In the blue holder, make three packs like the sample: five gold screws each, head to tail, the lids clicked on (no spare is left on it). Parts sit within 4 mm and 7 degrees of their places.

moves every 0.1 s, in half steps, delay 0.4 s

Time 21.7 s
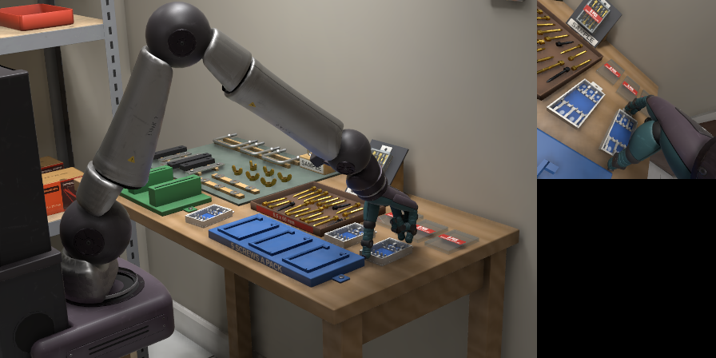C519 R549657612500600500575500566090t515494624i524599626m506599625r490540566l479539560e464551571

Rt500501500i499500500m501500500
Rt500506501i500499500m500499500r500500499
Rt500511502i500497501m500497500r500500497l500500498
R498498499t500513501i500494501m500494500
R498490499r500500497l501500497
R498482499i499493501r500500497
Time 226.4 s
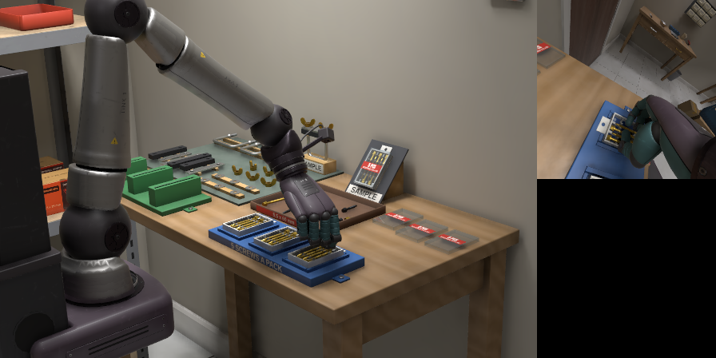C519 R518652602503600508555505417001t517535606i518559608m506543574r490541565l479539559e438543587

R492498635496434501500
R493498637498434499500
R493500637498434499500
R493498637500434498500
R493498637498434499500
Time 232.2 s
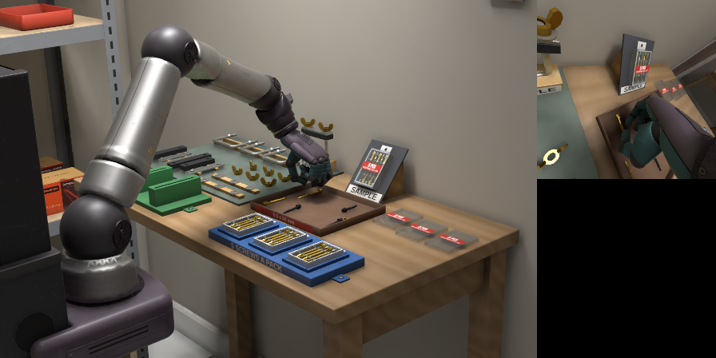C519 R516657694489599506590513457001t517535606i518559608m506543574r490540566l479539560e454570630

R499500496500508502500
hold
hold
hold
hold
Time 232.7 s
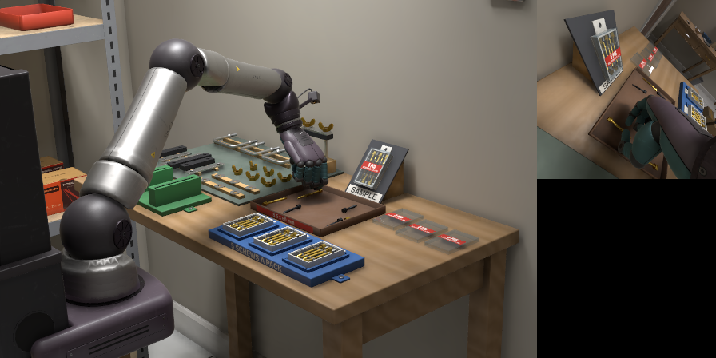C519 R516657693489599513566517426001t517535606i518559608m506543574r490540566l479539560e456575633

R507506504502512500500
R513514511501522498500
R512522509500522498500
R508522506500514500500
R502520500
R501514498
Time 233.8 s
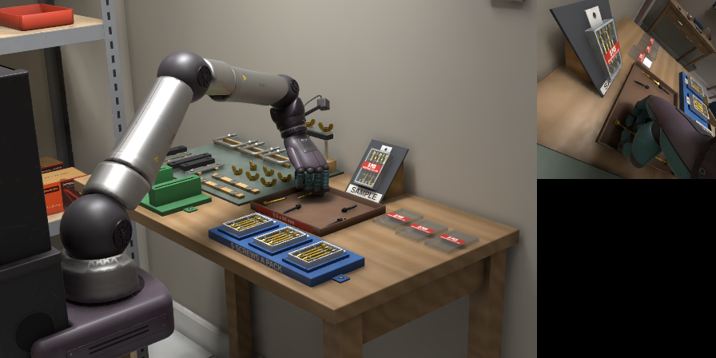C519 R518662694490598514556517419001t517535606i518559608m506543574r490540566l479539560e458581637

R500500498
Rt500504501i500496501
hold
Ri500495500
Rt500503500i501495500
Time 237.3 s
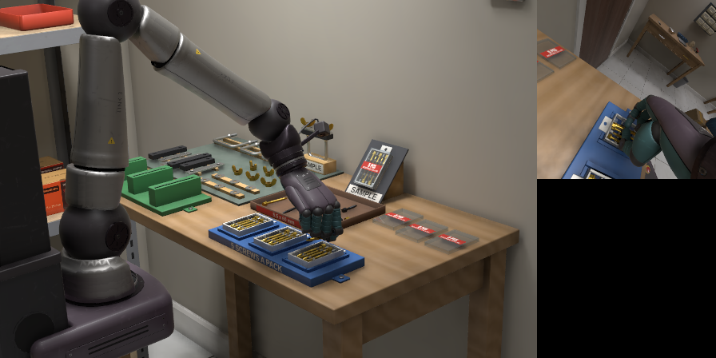C519 R519652601502600509562506422000t518538606i519554608m507544564r490542557l478542552e436543585

hold
hold
hold
R506500492500516500500
R511502485500530502500
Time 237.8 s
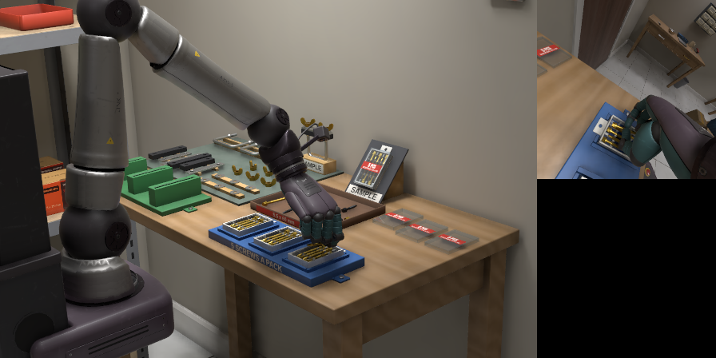C519 R519652600503600509562505422000t518538606i519554608m507544564r490542557l478542552e436543585

R513506485499532502500
R510508490500522502500
R504512493
R501512496500504500500
R499512496
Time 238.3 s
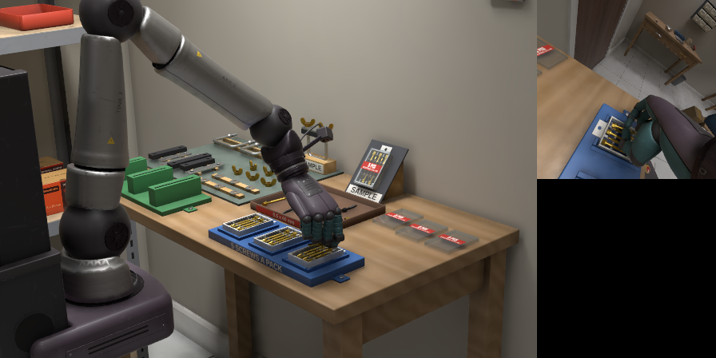C519 R520652599503600509555506417000t518538606i519554608m507544564r490542557l478542552e439544588

R498510499
hold
Rt500503499i501495497
R500500498
hold
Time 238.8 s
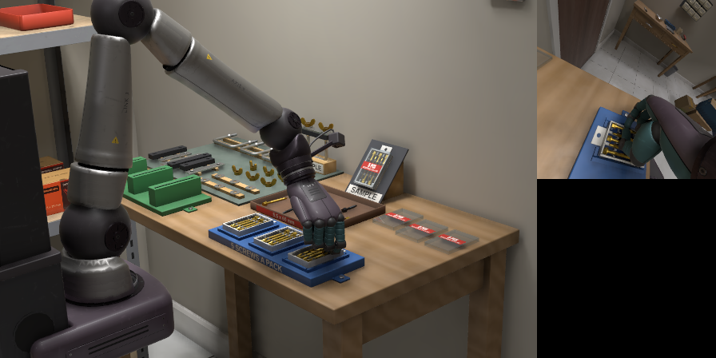C519 R521655598503600508549506413000t518538606i519554608m507544564r490542557l478542552e441545590

hold
Rt500503498i500498498
Rt500501499i500499500
Rt500499500i499502501
Rt500496500i499507501m500499504r500499504l500499502
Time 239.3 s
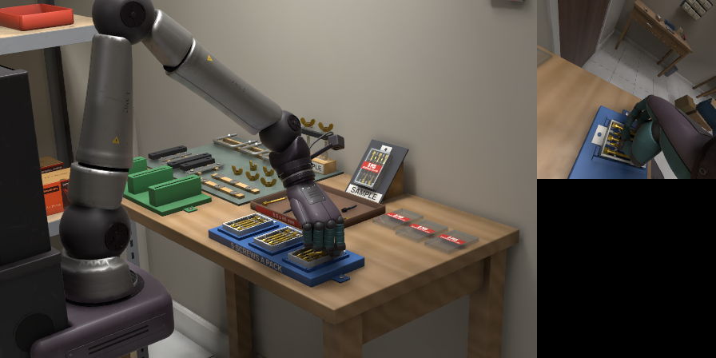C519 R520655598503600508549506413000t517537607i519553607m507544564r490542557l478542552e441545591

Rt500497500m500500504l501497503
Rm500500503l501498504
Rm500500502r500500502l500500502
Rm500500502r500500502l500500502
R500498498m500500502l500500502
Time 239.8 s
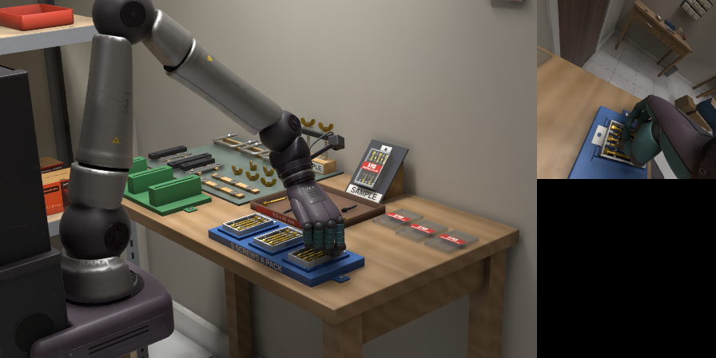C519 R521655598503600508549506413000t517536607i519556608m507544566r490541559l478541553e441545591

R500492498m500500502r500500502
R500486498m500500502r500500502l500500502
R500478498m500500502
R502472501500496500500m500500502r500500502
R518464508500482500500m499500502r500499501
R541460517498464500500m499500502
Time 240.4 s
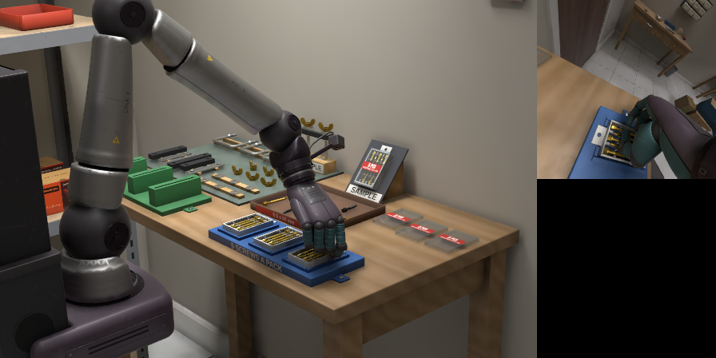C519 R521655597503600508549506413002t517535606i518559608m507544570r490541564l479539558e441544590

R575468530496438501500m500500502
R600480543496418499500
R618492549496404499500e554514504
R625496553495400497500e569518498
R627498553495398495500
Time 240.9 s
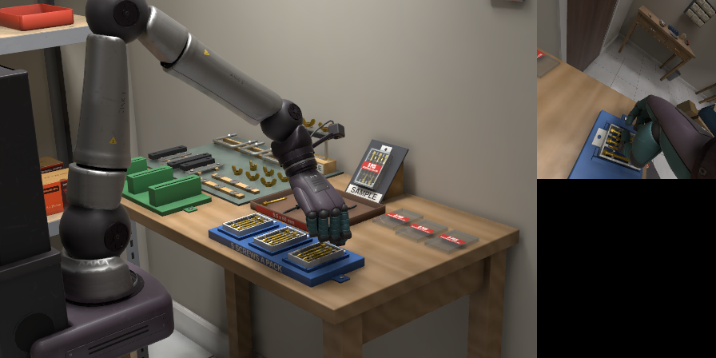C519 R524649599502600508559505419002t517535606i518559608m506543573r490540566l478539559e440544588

R628498555495396495500
R630500554497396495500
R630498554499396494500
R627500553501396494500
R620502548500400492500
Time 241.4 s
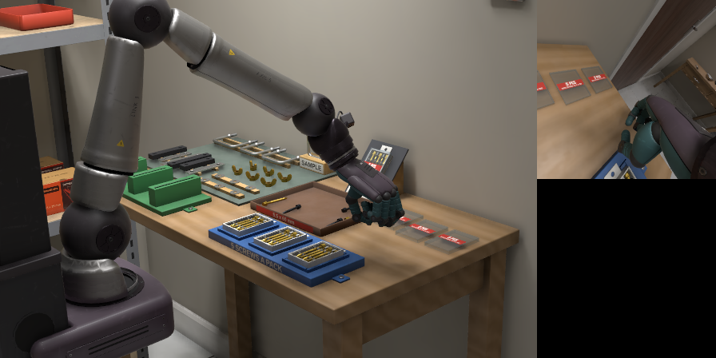C519 R548647610497600504596504473002t517535606i518559608m507543574r490540566l478539559e454547587

R597512537503416493500
R569518523504434493500
R538518512505460495500
R517510504503480497500
hold
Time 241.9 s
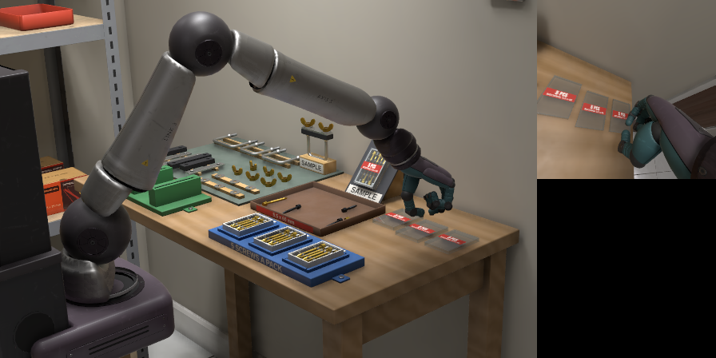C519 R573648621499600499590502543002t517535606i518559608m507543574r490540566l478539559e480561570

hold
hold
hold
hold
hold
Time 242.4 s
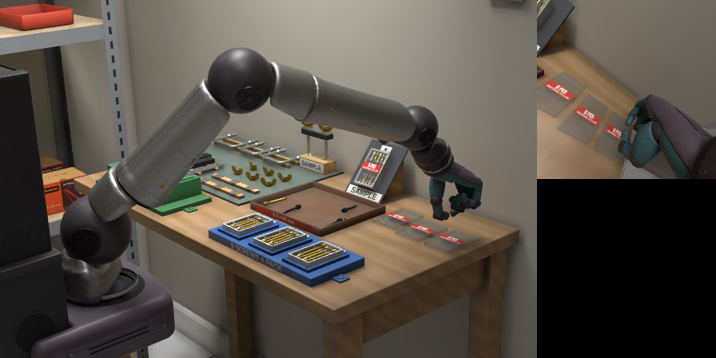C519 R580651623501600500578499562002t517535606i518559608m507543574r490540566l478539559e487568564

R495500503
hold
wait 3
Rt500499501i500501502
Rt500492509i498510511m499501511
Rt500479517i500527518m498511532
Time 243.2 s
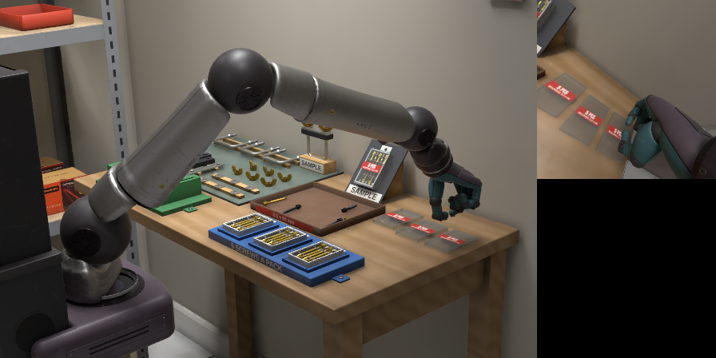C519 R580651623501600501578499562002t517535606i518559608m507543574r490540566l478539559e487568564

Rt501465516i504539514m498539547
Rt499465508i504532504m498559537
Rt498475500i505515499m502546517
Rt497487498i503507498m502528502
hold
hold
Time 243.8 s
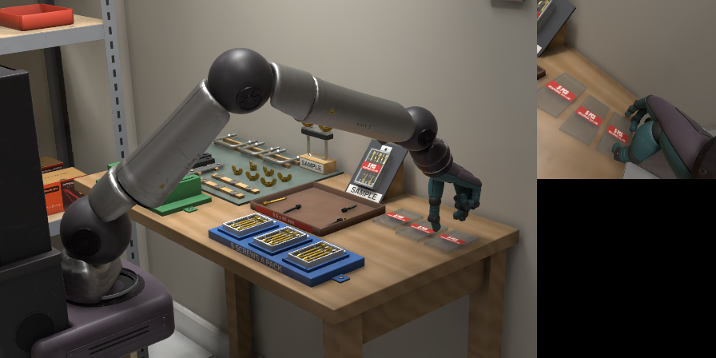C519 R580651623501600501578499562073t518501625i520599626m504578623r490540566l478539559e487568564

hold
R501518498
R505536497
R505546497
R501538498
R500528498
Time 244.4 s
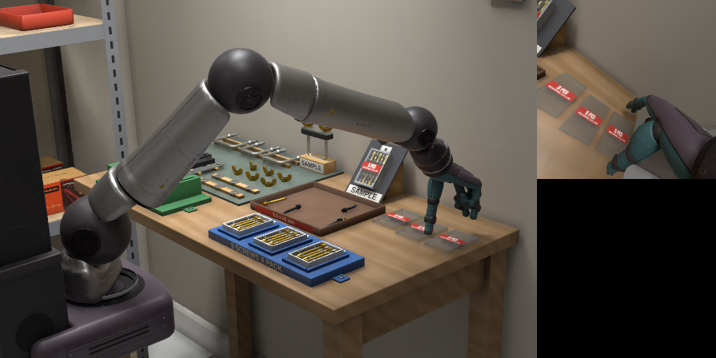C519 R580651623501600501578499562096t515488623i523605624m506606625r490540566l478539559e487568564

R498518499e508512492
Re506508492
hold
hold
hold
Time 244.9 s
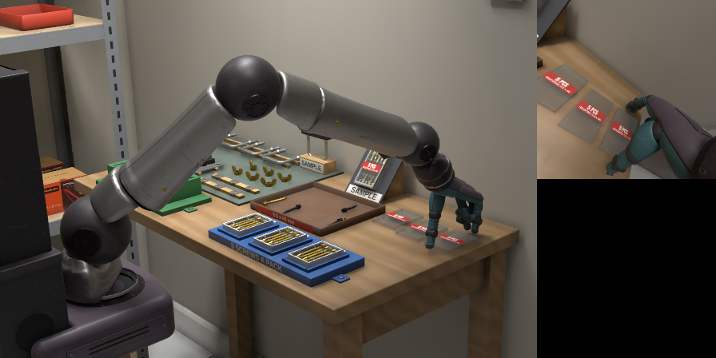C519 R581659623501600501578499562096t515488623i523605624m506606625r490540566l478539559e490571564

Rm501500500
Rt500509501i500491501m501495500
Rm500495500
Rt500508501i501493501m500494500
Rt500506500i501494500m500494500
Rt500501500i500499500m500494500
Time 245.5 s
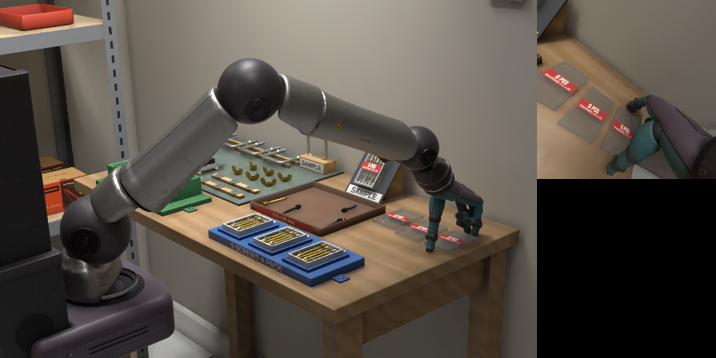C519 R581660623501600501578499562096t515490623i523603625m506606625r490540566l478539559e491572563

Rm500494500
Rm500494501
Rm500494501
Rm500494501
Rt500505501i500498500m500499500
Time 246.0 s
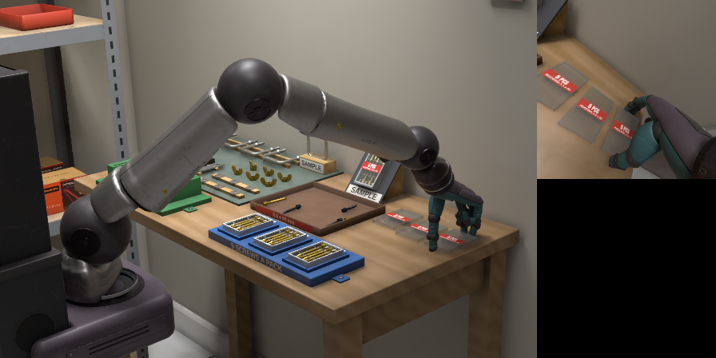C519 R581660623501600501578499562087t515496624i524597625m506598625r490540566l478539559e491572563

Rt500510501i500496500m500498500r500500499
Rt500514502i500494501m500495500r500500497l501500497
R498498500t501515501i500493501m500493500
R498490500i500492501r500500497
R498480500r500500497l501501498
R500466500i499492501l500501498
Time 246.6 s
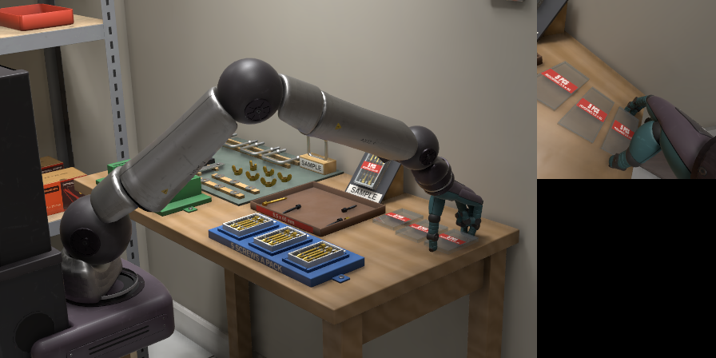C519 R581660623501600501578499562084t515497624i524596625m506597625r490540565l479539558e491571563

R496454499t500514501r500500497l500500498
R483442498r500500497l500500498
R458438497500500502500
R421446496503500505500r499501498l500501498
R390460495504500507500
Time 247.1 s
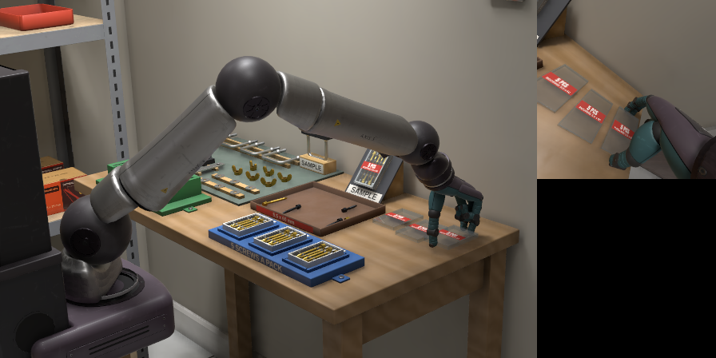C519 R581656623501600501578499562084t515498624i524596625m507596625r491540560l479540554e489570563

R367478492504500507500
R359490494502500510500r500501499l500501499
R355498492502500510500
R355500492502500510500
R352500491502500510500r500502499
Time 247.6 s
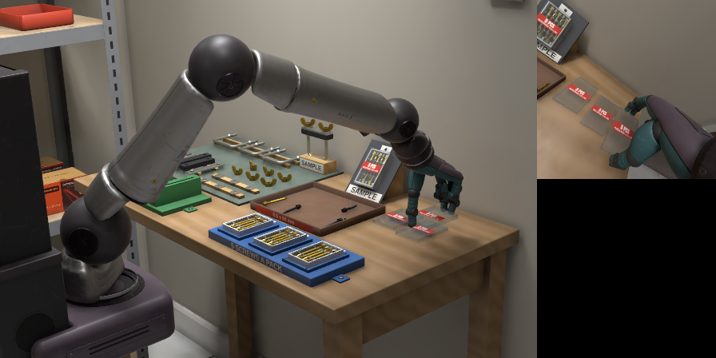C519 R565646622498600502578500562084t515498624i524596625m507596625r490541557l479541552e477559560

R352500491502500510500
R355500492504500509500
R357500492504500509500
R361500493504500509500
R369500491502500508500
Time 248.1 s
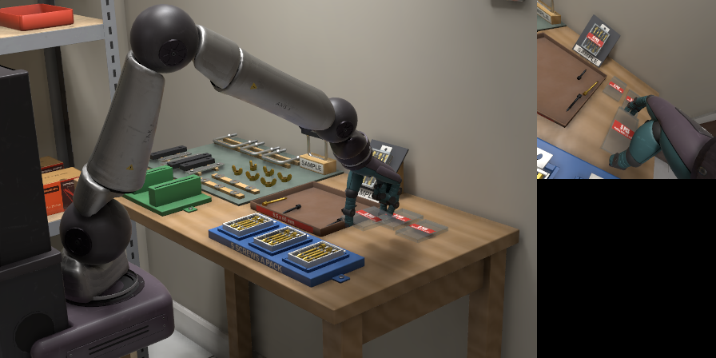C519 R536646621492600504578503562084t515498624i524596625m507596625r490543556l478542551e456548558

R390508493502500508500
R414514493
R446512498501500506500
R473506498
hold
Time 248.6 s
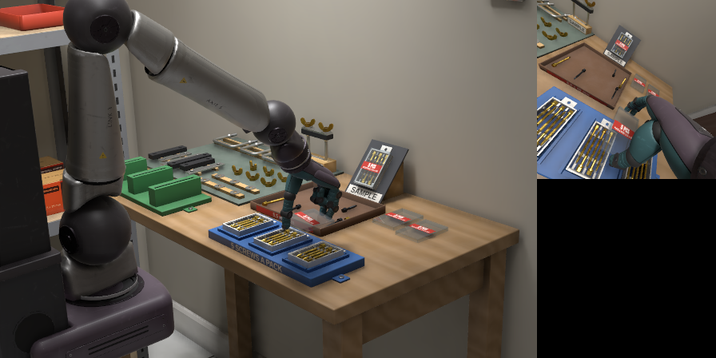C519 R508646620487599507578506562084t515498624i524596625m507596625r490543556l478542551e432542564

hold
hold
hold
hold
hold
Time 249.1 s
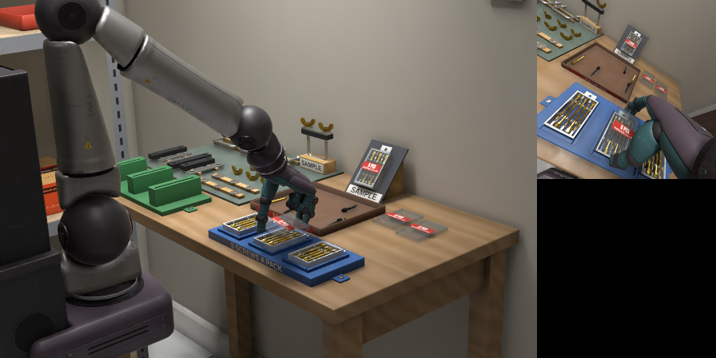C519 R501647620485599507578507562084t515498624i524596625m506596625r490543556l478542551e423541574

hold
R501500498
hold
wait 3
R500508498498500500500
R500514498e525500467
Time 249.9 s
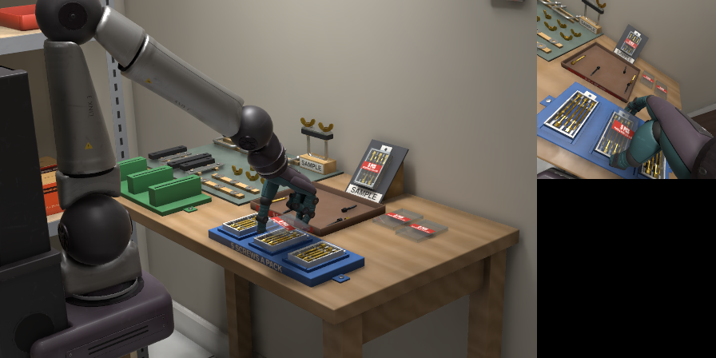C519 R501647619485599507578507562084t515498624i524596625m507596625r490543556l478542551e424541573

R500520498498498499500
R500520500
R500514500
hold
R496502499
